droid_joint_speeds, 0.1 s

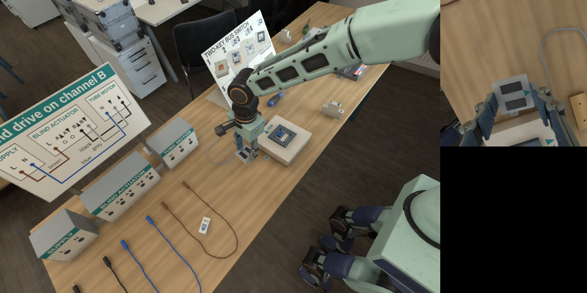R joints -12 33 1 96 0 51 -71, 534 120 131, 0 1 -100, 100 -10 0, 53. Torso joints 407. Base. Camera 284 413 743, 45 -34 -83, -72 -68 -12

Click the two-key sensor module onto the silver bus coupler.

[0.46, -0.18, -0.07, 0.33, 0.06, -0.15, -0.72, 0.67, 0.001, 0.000, 0.000, 0.00]
